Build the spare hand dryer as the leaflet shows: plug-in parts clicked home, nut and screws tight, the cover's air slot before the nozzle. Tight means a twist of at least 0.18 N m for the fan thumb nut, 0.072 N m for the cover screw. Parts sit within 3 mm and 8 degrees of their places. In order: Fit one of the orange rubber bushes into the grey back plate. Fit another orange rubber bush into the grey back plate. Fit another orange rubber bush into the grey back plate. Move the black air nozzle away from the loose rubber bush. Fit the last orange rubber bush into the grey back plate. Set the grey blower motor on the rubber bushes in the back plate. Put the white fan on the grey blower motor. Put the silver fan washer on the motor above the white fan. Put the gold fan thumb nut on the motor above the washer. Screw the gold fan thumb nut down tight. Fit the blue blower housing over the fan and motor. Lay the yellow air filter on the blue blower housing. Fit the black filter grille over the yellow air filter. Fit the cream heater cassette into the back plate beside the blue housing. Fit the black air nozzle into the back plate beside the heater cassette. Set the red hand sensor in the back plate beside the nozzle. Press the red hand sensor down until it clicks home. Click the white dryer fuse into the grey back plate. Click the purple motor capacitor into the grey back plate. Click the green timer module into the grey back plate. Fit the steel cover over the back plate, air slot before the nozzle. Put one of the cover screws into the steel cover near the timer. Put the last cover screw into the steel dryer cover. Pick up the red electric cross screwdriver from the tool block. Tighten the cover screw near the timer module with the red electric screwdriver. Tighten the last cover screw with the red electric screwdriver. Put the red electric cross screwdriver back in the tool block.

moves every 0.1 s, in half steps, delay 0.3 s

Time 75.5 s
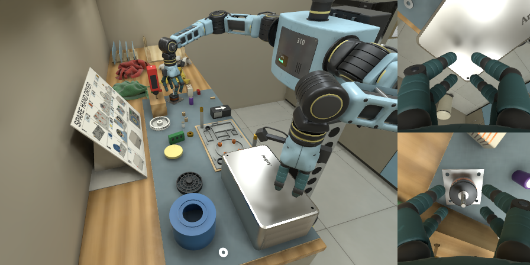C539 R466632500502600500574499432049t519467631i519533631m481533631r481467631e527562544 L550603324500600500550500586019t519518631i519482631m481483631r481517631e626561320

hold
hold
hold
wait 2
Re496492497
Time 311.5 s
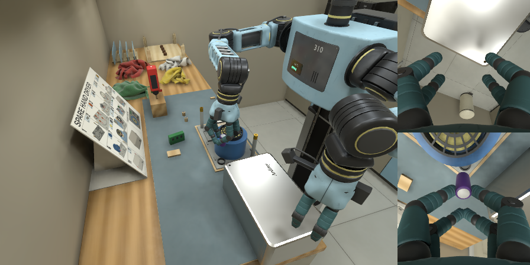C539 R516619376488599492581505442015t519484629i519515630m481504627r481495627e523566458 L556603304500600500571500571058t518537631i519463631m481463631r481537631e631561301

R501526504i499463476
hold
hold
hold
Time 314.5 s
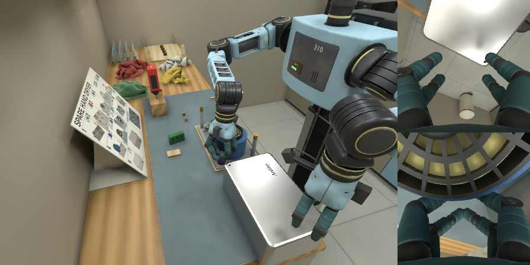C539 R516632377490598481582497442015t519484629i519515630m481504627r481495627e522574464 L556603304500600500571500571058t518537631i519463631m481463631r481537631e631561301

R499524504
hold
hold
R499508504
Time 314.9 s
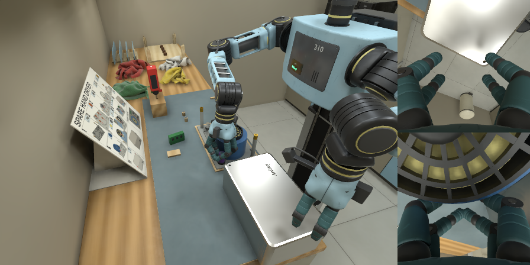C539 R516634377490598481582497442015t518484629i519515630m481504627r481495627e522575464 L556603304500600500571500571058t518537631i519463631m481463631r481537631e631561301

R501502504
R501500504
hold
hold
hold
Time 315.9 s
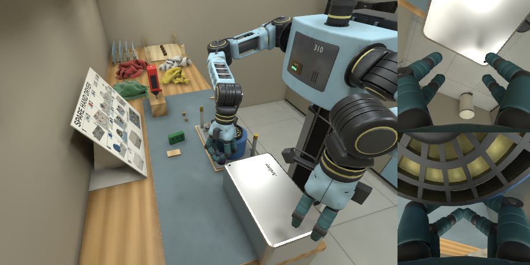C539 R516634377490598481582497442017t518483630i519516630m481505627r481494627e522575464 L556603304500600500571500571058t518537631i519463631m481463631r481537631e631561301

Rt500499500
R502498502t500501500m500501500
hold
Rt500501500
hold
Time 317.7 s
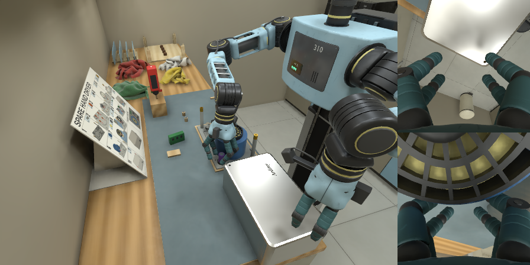C539 R515633377490598481582498442032t518476631i519524631m481523631r481476631e522575464 L556603304500600500571500571058t518537631i519463631m481463631r481537631e631561301

R431422562503522486500t500500501i500501500m500501500r500499500
R411448583502528480500t500499500
R397478595502532478500i500501500m500501500
R392498600502534478500
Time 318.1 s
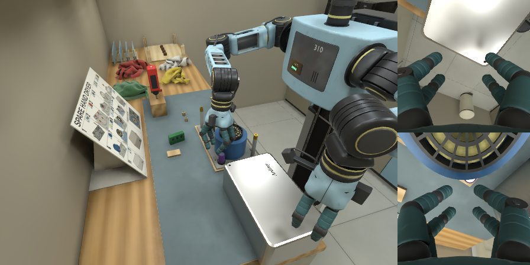C539 R510620382492598482578495437030t518476631i519523631m481522631r481479631e520569468 L556603304500600500571500571058t518537631i519463631m481463631r481537631e631561301

R392516600500536478500
R394528598500536478500
R399540593498534479500
R407550586497530483500
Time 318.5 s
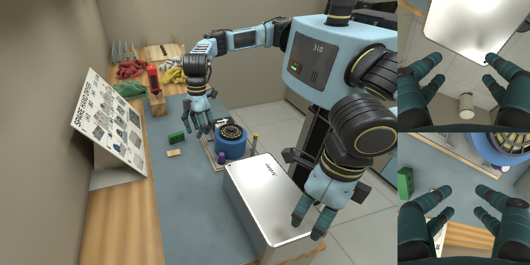C539 R496617395501599484566487426031t518476631i519524631m481523631r481477631e519569476 L556603304500600500571500571058t518537631i519463631m481463631r481537631e631561301

R430556568498522487500
R455554545500514492500
R479538525
R492520511500504500500
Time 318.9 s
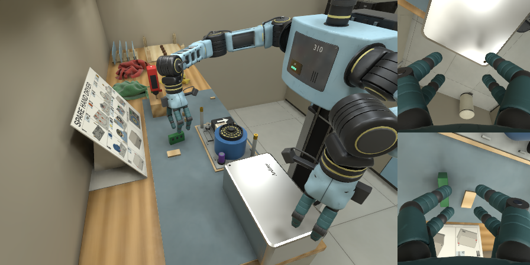C539 R480624410509598481549479416031t518476631i519524631m481523631r481477631e519571483 L556603304500600500571500571058t518537631i519463631m481463631r481537631e631561301

hold
R502502502
hold
hold
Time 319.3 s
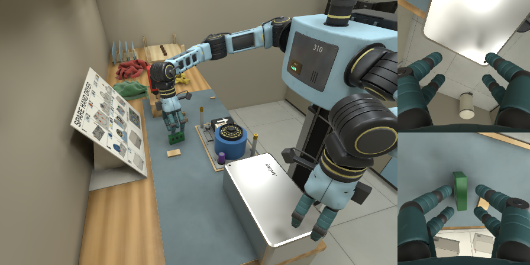C539 R475630414511597481545478413031t518476631i519524631m481523631r481477631e519574483 L556603304500600500571500571058t518537631i519463631m481463631r481537631e631561301

R502514500500500502500
R502528498
R502536498
R502534500
R502522502
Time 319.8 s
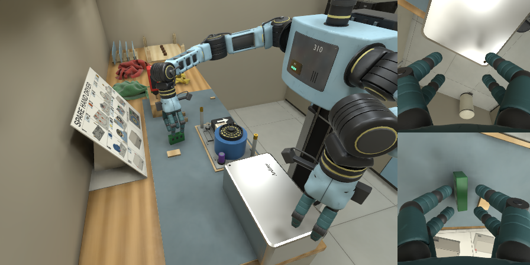C539 R475630414511598481545478413031t518476631i519524631m481523631r481477631e519574483 L556603304500600500571500571058t518537631i519463631m481463631r481537631e631561301

hold
hold
Rt500505500i500494500m500494500r500506500
Rt500511500i500489500m500489500r500510500
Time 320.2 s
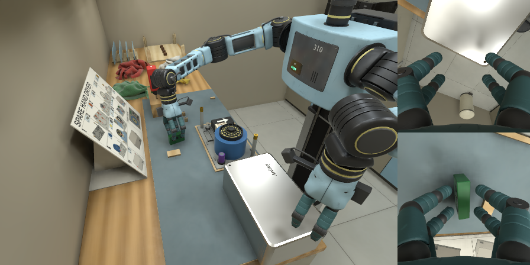C539 R475636413510598481545478413031t518476631i519524631m481523631r481477631e520577482 L556603304500600500571500571058t518537631i519463631m481463631r481537631e631561301

Rt500503499i500494498m500494498r500506498
Rt500514495i500478491m500478491r500523491
Rt500505499i500492498m500492498r500508498
Rt500517494i500477489m500476489r500525488
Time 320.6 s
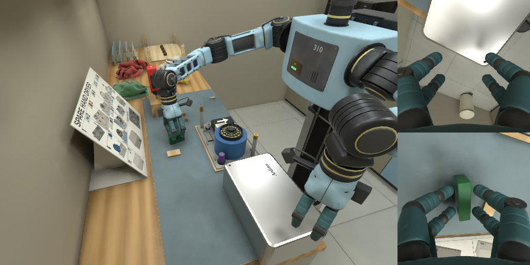C539 R475636413510598481545478413022t518481631i519519631m481519631r481482631e520577482 L556603304500600500571500571058t518537631i519463631m481463631r481537631e631561301

Rt500527485i500462475m500461474r500540473
Rt500531481i500458467m500457466r500544465
Rt500529482i500459469m500459468r500542467
Rt500527483i500460470m500459469r500541468
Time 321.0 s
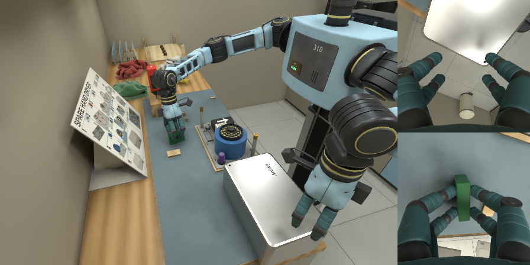C539 R475636413510598481545478413013t518485630i519514630m481514630r481485631e520577482 L556603304500600500571500571058t518537631i519463631m481463631r481537631e631561301

Rt501527484i500461471m500460470r500540469
Rr500540470
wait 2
R507482503500492500500
R517466505500482502500
R531458506498464502500
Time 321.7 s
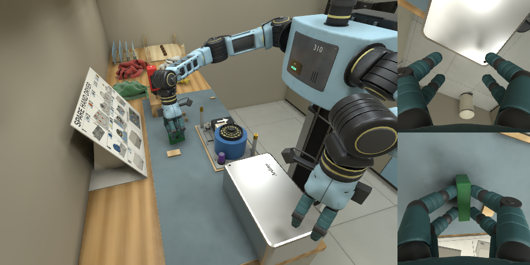C539 R475636413510598481545478413011t519486629i519513630m481514630r481486630e520577482 L556603304500600500571500571058t518537631i519463631m481463631r481537631e631561301

R545462508498446502500
R553470510498434502500
R557478511498428500500
R559486511498428500500
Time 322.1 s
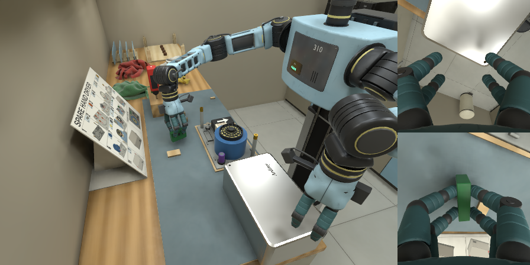C539 R479631414512598482558478422011t519486629i519513630m481514630r481486630e520575485 L556603304500600500571500571058t518537631i519463631m481463631r481537631e631561301

R561490509496426499500
R561492509496426499500
R561494509496426497500
R559498511498428498500t499526485
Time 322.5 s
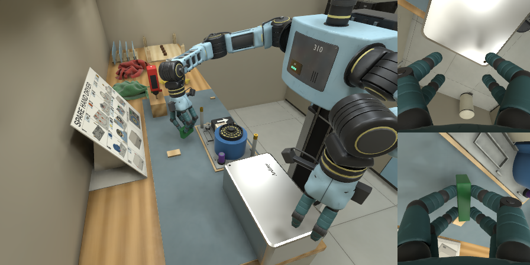C539 R487629415517598486582478446011t519486629i519513630m481514630r481486630e520574487 L556603304500600500571500571058t518537631i519463631m481463631r481537631e631561301

R559500509498428498500
R559504509498430498500
R555508508496434497500
R545514508498446498500
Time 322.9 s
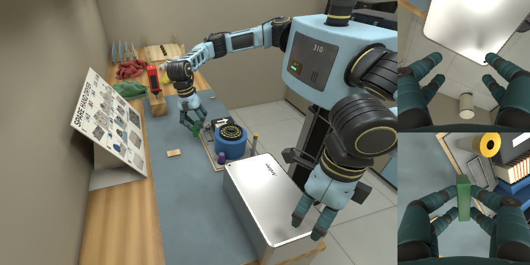C539 R497628416522597492596477484011t518486629i519513630m481514630r481486630e520575489 L556603304500600500571500571058t518537631i519463631m481463631r481537631e631561301

R533518508498460498500
R519516506
hold
R504502503500496500500
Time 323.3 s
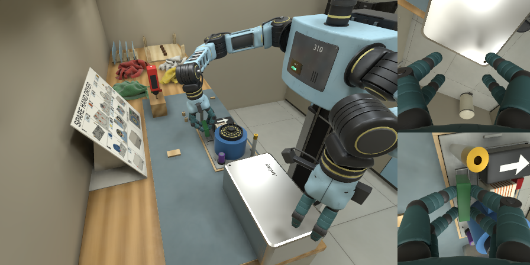C539 R505630417524597499595476518011t518486629i519513630m481514630r481486630e520575489 L556603304500600500571500571058t518537631i519463631m481463631r481537631e631561301

hold
R502498502
hold
R502500502
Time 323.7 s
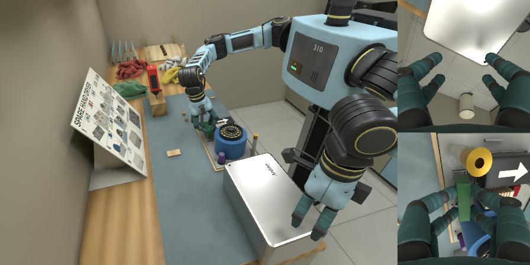C539 R507631418525597501594476525011t518486629i519513630m481514630r481486630e520576489 L556603304500600500571500571058t518537631i519463631m481463631r481537631e631561301

R502502502498500502500
R502506502
R502508502
R501508504
R499506506
R499504506501500504500
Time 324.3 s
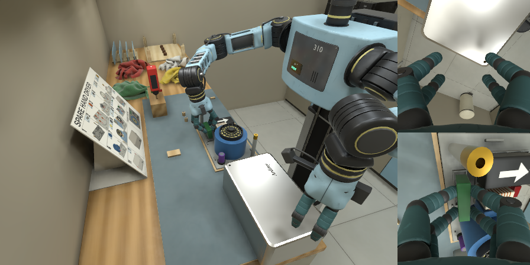C539 R507632418524597501594477526011t518486629i519513630m481514630r481486630e520576489 L556603304500600500571500571058t518537631i519463631m481463631r481537631e631561301

R501502504500500510500
R506504503501500514500t501526485r500541469
R506506501502500511500
R504508501503500507500
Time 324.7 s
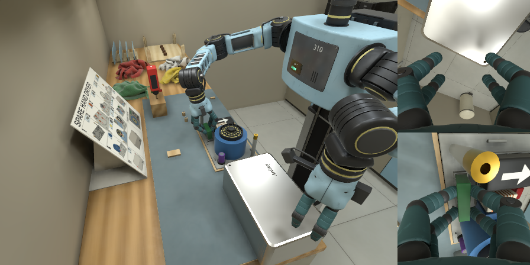C539 R506633418524597500594477526011t518486629i519513630m481514630r481486630e520577490 L556603304500600500571500571058t518537631i519463631m481463631r481537631e631561301

hold
hold
hold
R504510503499500504500
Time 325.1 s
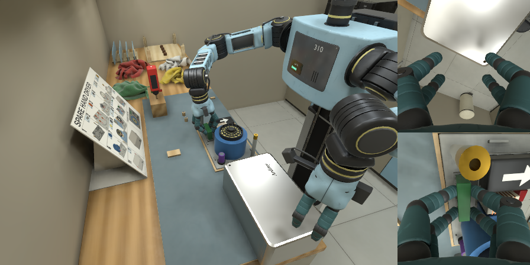C539 R507633418518598502595482525011t519486629i519513630m481514630r481486630e520576490 L556603304500600500571500571058t518537631i519463631m481463631r481537631e631561301

R506516501499500508500
R507522503498500512500
R507524503498500512500
R506524503
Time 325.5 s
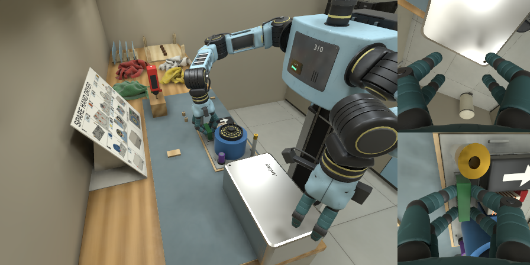C539 R507634418517599502595483525011t519486629i519513630m481514630r481486630e520576490 L556603304500600500571500571058t518537631i519463631m481463631r481537631e631561301

R504516503t500527484i500460470
R502512502500500498500
R500506502501500496500
hold
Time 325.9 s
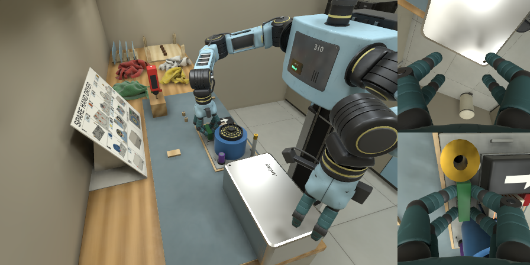C539 R508635418511599501596490525011t519486629i519513630m481513630r481486630e521577491 L556603304500600500571500571058t518537631i519463631m481463631r481537631e631561301

hold
R502504502
hold
hold
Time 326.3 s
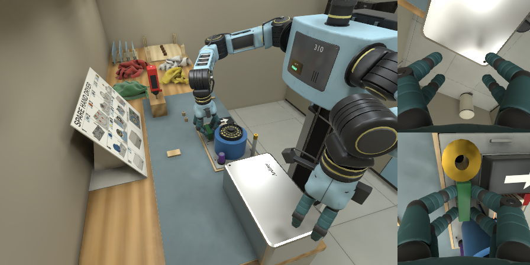C539 R508635418512599501596488525011t519486629i519513630m481514630r481486630e520577491 L556603304500600500571500571058t518537631i519463631m481463631r481537631e631561301

R502502502t500521489i500467480m500467480r500533479
R502500502t500508497i500488495m500488495r500513495
R500498502501500494500t500499500i500501500m500501500r500499500
R500500502502498488500t500497500i500503500m500503500r500497500
R500500502503498484500t500496500i500503500m500503500r500496500
R500500502503500486500
